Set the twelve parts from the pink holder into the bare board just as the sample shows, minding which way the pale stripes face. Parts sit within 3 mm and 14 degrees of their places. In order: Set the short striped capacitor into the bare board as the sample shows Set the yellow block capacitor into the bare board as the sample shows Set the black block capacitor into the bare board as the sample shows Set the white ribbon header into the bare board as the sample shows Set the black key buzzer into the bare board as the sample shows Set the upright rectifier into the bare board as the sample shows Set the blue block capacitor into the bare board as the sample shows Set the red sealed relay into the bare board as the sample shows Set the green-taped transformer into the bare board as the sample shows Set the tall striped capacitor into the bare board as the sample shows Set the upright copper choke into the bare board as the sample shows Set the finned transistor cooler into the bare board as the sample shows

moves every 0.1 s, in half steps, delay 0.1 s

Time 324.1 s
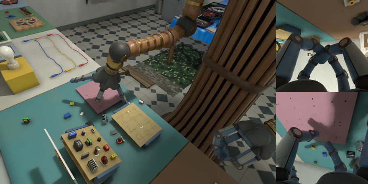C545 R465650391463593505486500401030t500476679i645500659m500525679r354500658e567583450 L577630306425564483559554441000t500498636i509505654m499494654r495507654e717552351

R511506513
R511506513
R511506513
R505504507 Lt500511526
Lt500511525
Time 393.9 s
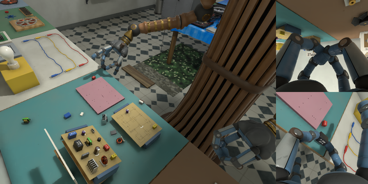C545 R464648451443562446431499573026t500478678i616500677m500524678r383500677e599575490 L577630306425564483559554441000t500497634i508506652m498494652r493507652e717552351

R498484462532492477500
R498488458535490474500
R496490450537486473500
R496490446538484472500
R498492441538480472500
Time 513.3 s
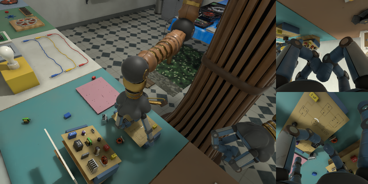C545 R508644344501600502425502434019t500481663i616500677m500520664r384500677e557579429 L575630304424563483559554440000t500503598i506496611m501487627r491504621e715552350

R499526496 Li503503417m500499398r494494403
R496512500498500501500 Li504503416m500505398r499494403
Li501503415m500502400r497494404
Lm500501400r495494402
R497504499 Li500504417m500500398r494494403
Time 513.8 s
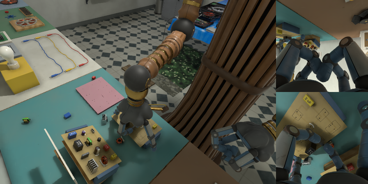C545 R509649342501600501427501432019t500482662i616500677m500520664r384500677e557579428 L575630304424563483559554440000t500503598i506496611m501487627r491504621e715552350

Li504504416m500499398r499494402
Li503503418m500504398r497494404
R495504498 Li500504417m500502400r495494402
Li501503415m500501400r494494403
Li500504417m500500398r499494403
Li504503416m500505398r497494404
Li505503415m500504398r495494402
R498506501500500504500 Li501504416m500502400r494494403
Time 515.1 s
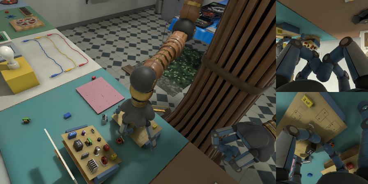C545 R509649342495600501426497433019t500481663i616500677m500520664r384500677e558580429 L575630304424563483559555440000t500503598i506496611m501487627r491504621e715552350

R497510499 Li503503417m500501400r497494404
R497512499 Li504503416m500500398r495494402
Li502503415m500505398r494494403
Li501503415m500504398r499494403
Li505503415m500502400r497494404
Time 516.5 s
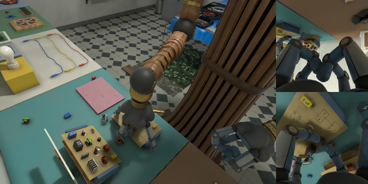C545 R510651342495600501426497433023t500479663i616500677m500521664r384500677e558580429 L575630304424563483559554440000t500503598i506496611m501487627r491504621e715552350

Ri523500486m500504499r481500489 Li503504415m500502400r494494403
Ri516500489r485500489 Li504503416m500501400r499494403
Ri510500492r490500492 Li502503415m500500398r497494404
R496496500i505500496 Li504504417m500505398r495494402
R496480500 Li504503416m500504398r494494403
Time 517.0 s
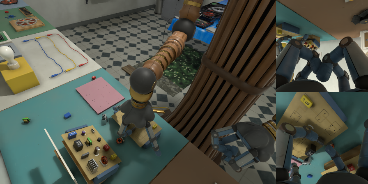C545 R510651342495600501426497433034t500473663i640500663m500527663r363500665e558580429 L575630304424563483559554440000t500503598i506496611m501487627r491504621e715552350

R497472499i505500496r495500496 Li503503418m500502400r499494403
R497474499i503500497r495500496 Li505503416m500501400r497494404
R497484499r495500496 Li504503416m500500398r495494402
R496494500i503500498r495500495 Li502503418m500499398r494494403
Ri504500496 Li504503416m500504399r499494403
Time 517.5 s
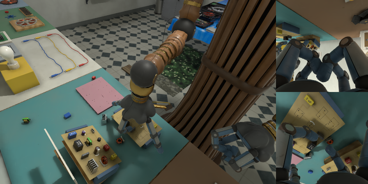C545 R510644342495600501426497433034t500473663i643500660m500527663r358500661e558580429 L575630304424563483559555440000t500504598i506496611m501487627r491504621e715552350

Ri502500498r496500496 Li504504417m500502400r497494404
Ri501500499r497500497 Li504503416m500501400r495494402
Rt500497503m500503503r497500497 Li505503415m500500398r494494403
Rt500479513m500521513 Li501504416m500505398r499494403
Rt500451519m500544518r497500497 Li504503418m500504398r497494404
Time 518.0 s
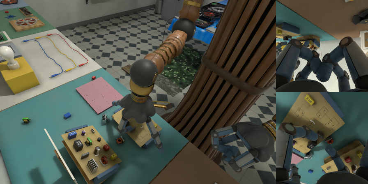C545 R509643342495600501426497433038t500471666i646500657m500529665r359500662e558580429 L575630304424563483559554440000t500503598i506496611m501487627r491504621e715552350

Rt500435512m500564513r497500497 Li501503415m500502400r495494402
Rt500443501m500557503r497500497 Li505503415m500501400r494494403
Rt500466496m500539497r497500497 Li501504416m500500398r499494403
Rm500519496r497500497 Li503504415m500505398r497494404
Li504503416m500504398r495494402
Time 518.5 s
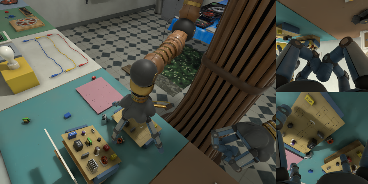C545 R509643342495600501426497433193t500392680i646500657m500605680r362500665e558580429 L575630304424563483559554440000t500503598i506496611m501487627r491504621e715552350

Rr495500496 Li502503415m500502400r494494403
Rt500499500r494500495 Li504504417m500501400r499494403
Li504503416m500500398r497494404
R496492500500502500500t500509500m500494500r493500494 Li503503418m500505398r495494402
R494466500t500513500m500488500 Lm500504398r494494403
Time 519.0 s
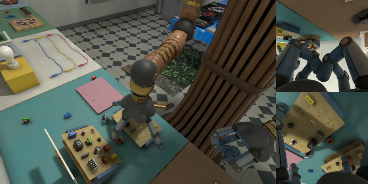C545 R509643342495600501426497433195t500390679i646500657m500609679r360500663e558580429 L575630304424563483559554440000t500504598i506496611m501487627r491504621e715552350

R475456518498518501500t500511499m500488500 Li504504417m500502400r499494403
R447470545499542503500t500508500m500488500 Li505503416m500501400r497494404
R424488564499558503500t500505500m500488500 Li502504417m500500398r495494402
R414498570497566503500t500505500m500488500 Li504504417m500505398r494494403
R410504567498568505500t500506500m500488500 Li500503417m500504398r499494403
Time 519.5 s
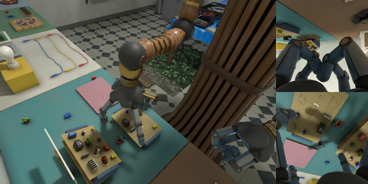C545 R497634352493600501408494462162t500407679i646500657m500589679r354500658e557580432 L575630304424563483559555440000t500504598i506496611m501487627r491504621e715552350

R406506561498566505500t500507500m500488500 Li501503415m500502400r497494404
R400504546498560505500t500508500m500488500 Li500504417m500501400r495494402
R392504527498554505500t500508500m500488500 Li505503415m500500398r494494403
R388504510496550506500t500508500m500488500 Li504504417m500499398r499494403
R385504502496548506500t500509500m500488500 Li501504416m500504399r497494404
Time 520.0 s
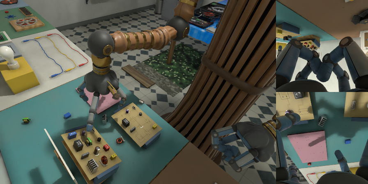C545 R470634365491600503403491521132t500419679i646500657m500570679r354500658e551578430 L575630304424563483559554440000t500504598i506496611m501487627r491504621e715552349

R384504500496546506500t500509500m500488500e471484470 Li503503418m500502400r495494402
R383504498496544506500t500508500m500488500 Li505503416m500501400r494494403
R387510497497544508500t500510500m500488500 Li501504416m500500398r499494403
R390516498497542508500t500512500m500488500 Li503504415m500505398r497494404
R409532499496532506500t500512500m500488500 Li503503417m500504398r495494402
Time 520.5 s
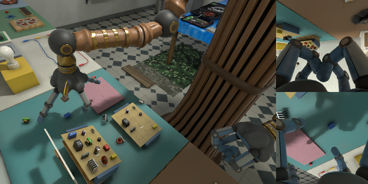C545 R439635365488599504422488562099t500434679i646500657m500552679r354500658e533569416 L575630304424563483559554440000t500503598i506496611m501487627r491504621e715552350

R442554499498520505500t500512500m500488500 Li504503416m500502400r494494403
R471564498497510503500t500513500m500487500 Li502503415m500501400r499494403
R488556496499502503500t500513500m500487500 Li503504417m500500398r497494404
R494540496t500513500m500489500 Li500503417m500505398r495494402
Rt500513500m500494500 Li504503416m500504398r494494403
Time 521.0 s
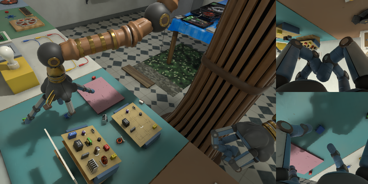C545 R429647365487599504432488572059t500455679i646500657m500533679r354500658e523562411 L575630304424563483559554440000t500504598i506496611m501487627r491504621e715552350

Rt500513500m500496500 Li503503418m500502400r499494403
Rt500504499m500497499 Li504503417m500501400r497494404
Rt500506497i497500503m500488495r502500501 Li505503416m500500398r495494402
Rt500503500i500499500m501500500r500500499 Li501504416m500499398r494494403
R493510498t500503501i500500499m500503501r499500499 Li503504416m500504399r499494403
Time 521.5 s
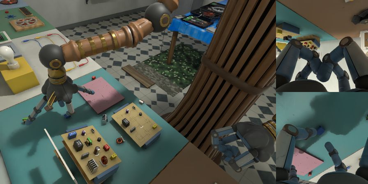C545 R429647365486599504431488572034t500469677i645500658m500523677r356500659e523562411 L575630304424563483559554440000t500504598i506496611m501487627r491504621e715552350

Rt500502501i501500499 Li504503416m500502400r497494404
R492510497t500504498i499500501m500495497r501500501 Li502503415m500501400r495494402
Rt500502500i501500500m500501500r500500501 Li504504417m500500398r494494403
Li504503416m500505398r499494403
Li503504418m500504399r497494404
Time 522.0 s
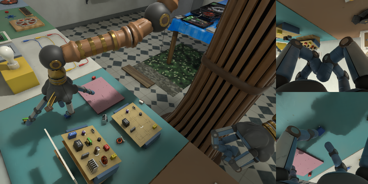C545 R429648365486599504431488572033t500473678i646500658m500525677r354500657e523562411 L575630304424563483559554440000t500504598i506496611m501487627r491504621e715552350

R493512498 Li503503418m500502400r495494402
R491532499r499500499 Li504504417m500501400r494494403
R491554499 Li501504415m500500398r499494403
R491558499 Li501503416m500505398r497494404
R492548497 Li501503415m500504399r495494402
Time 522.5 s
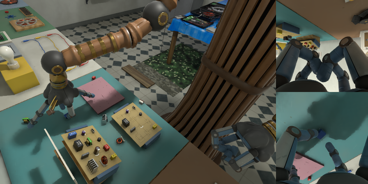C545 R429654365487599504431488572036t500473679i646500657m500528678r355500659e521560410 L575630304424563483559554440000t500504598i506496611m501487627r491504621e715552350

R492530497 Li504504417m500502400r494494403
Li502504415m500500398r499494403
Li500503417r497494404
Li501504416m500505398r495494402
Rt500503500m500498500 Li503503418m500503400r494494403
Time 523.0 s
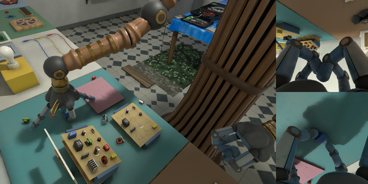C545 R429658366486599504431488572036t500473679i646500657m500528678r355500659e519559410 L575630304424563483559554440000t500504598i506496611m501487627r491504621e715552350

Rt500505500m500496500 Li506503416m500502400r499494403
Rt500505500 Li504504417m500500398r497494404
Rt500505500m500496500 Li501504415r495494402
Rt500505500m500496500 Li503504415m500505398r494494403
Rt500505500m500496500 Li503503418m500503400r499494403
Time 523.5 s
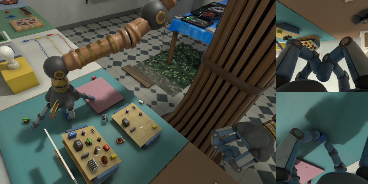C545 R429658365486599504431488572024t500479679i646500657m500523679r355500659e519559410 L575630304424563483559554440000t500504598i506496611m501487627r491504621e715552350

Rt500505500m500495500 Li501503415m500502400r497494404
Rt500505500m500495500 Li504504417m500500398r495494402
Rt500502498i499500501m500497498r499500499 Li503503418r494494403
Rt500505496i496500503m500492495r501500501 Li504503417m500505399r499494403
Rt500508494i492500506m500488492r506500505 Li502503415m500502400r497494404
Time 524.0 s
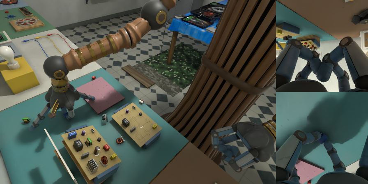C545 R429658365486599504431488572018t500483679i646500658m500521679r356500659e519559410 L575630304424563483559554440000t500504598i506496611m501487627r491504621e715552350

Rt500508496i492500506m500489494r509500507 Li501503416r495494402
Ri492500506r509500507 Li505503416m500500398r494494403
Rt500504498i492500506m500495498r508500506 Li502504418r499494403
Rt500504498i492500505m500493497r508500505 Li504504417m500505399r497494404
Ri492500505m500492496r506500504 Li500503417m500502400r495494402
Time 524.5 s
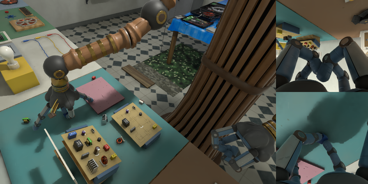C545 R429658365486599504431487572011t500486677i633500667m500517677r367500668e519559410 L575630304424563483559554440000t500504598i506496611m501487627r491504621e715552350

Ri492500505r506500504 Li501503415r494494403
Ri492500505r508500505 Li500504417m500500398r499494403
R495506498i491500505r506500504 Li505503416m500499399r497494404
R496498500498502501500 Li502504418m500504399r495494402
R500488517498512501500i495500502m499491496r504500502 Li504504417m500502400r494494403
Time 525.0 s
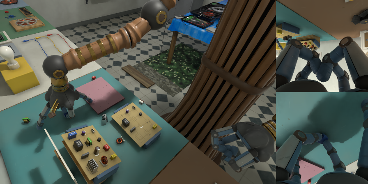C545 R429657366487599504431487572011t500486677i620500675m500517677r373500672e519559410 L575630304424563483559554440000t500504598i506496611m501487627r491504621e715552349

R507482540499522498500i496500502r501500501 Li503503418m500501400r499494403
R518482568499534496500m499491495r501500500 Li500504417m500500398r497494404
R524484589497544497500 Li505503416m500505398r495494402
R527488601499550496500t500505498m499491495r499500499 Li504503416m500504399r494494403
R528490605500552496500r503500501 Li502503418m500502400r499494403
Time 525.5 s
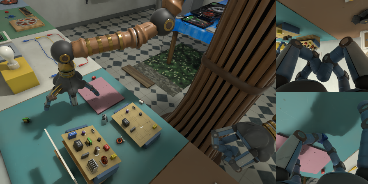C545 R435650382489599505456490589011t500486677i616500677m500516677r376500674e530568418 L575630304424563483559555440000t500504598i506496611m501487627r491504621e715552349

R530496604500552496500 Li504504417m500501398r497494404
R530500604500552496500m499490494r504500502 Li501504415m500500398r495494402
R529502607501554497500m499489494r505500502 Li500503417m500505398r494494403
R530506609503554497500 Li501504416m500503400r499494403
R531510606503554497500 Li503503418m500502400r497494404
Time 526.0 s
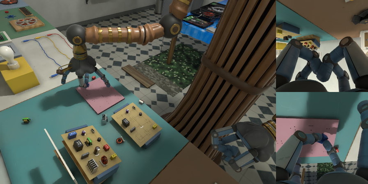C545 R444648412494600508504492600010t500487677i616500677m500517677r382500676e542577431 L575630304424563483559554440000t500504598i506496611m501487627r491504621e715552349

R531512606503554497500 Li506503416m500500398r495494402
R531514606504552499500 Li503504418r494494403
R529518602506550498500 Li503503419m500505398r499494403
R528522599506550498500 Li504504418m500503400r497494404
R526524593504546500500 Li506503417m500502400r495494403
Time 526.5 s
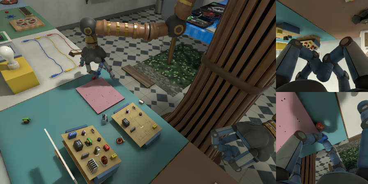C545 R454650441501599512552490585010t500487677i616500677m500517677r383500677e551581443 L575630304424563483559554440000t500504598i506496611m501487627r491504621e715552349

R522526577504538500500 Li504504418m500500398r494494403
R514526559504530499500 Li501504416r499494403
R508530536504518499500 Li504503419m500505399r497494404
R502530516503508501500 Li501503416m500502400r495494403
R498520505 Li505503416r494494403
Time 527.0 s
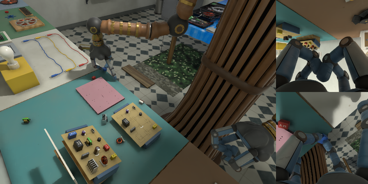C545 R459656457504599513574488566010t500487677i616500677m500517677r383500677e555582448 L575630304424563483559554440000t500504598i506496610m501487627r491504621e715552349

R498510501 Li502504417m500500398r499494403
Li500503418m500499399r497494404
Li502503416m500505399r495494403
Rt500503498m499492495r501500500 Li500504417m500502400r494494403
Rt500501500m500497499 Li505503416r499494403
Rt500499500m500501500r499500500 Li502504418m500500398r497494404
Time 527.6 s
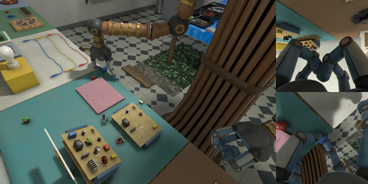C545 R459657458504599514574488566010t500487678i616500677m500516677r384500677e555582449 L575630304424563483559554440000t500504598i506496611m501487627r491504621e715552349

Rt500499500m500502500r499500500 Li505504417m500499399r495494402
Rt500498499m500503500 Li504504418m500504399r494494403
Rt500498499m500503500 Li501504416m500502400r499494403
Rt500492500i506500497m500507501r495500497 Li504503419m500501398r497494404
Rt500487501i517500491m500514501r484500491 Li501503416m500500398r495494403
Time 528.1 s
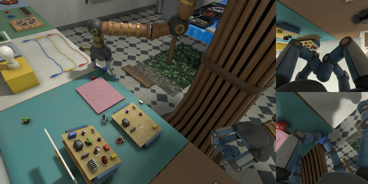C545 R459657458504599514574488566015t500484677i616500677m500519677r383500677e555582449 L575630304424563483559554440000t500504597i506496610m501487627r491504621e715552349

Ri519500489m500512501r480500488 Li505503416m500505398r494494403
Rt500494501i516500489m500506501r481500487 Li501504417m500503400r499494403
R496500501t500498501i513500490m500500501r487500491 Li503504416m500502400r497494404
R496474501499498498500i511500491r491500493 Li504503418m500500398r495494403
R496452501499490498500m500499500 Li504503417r494494403
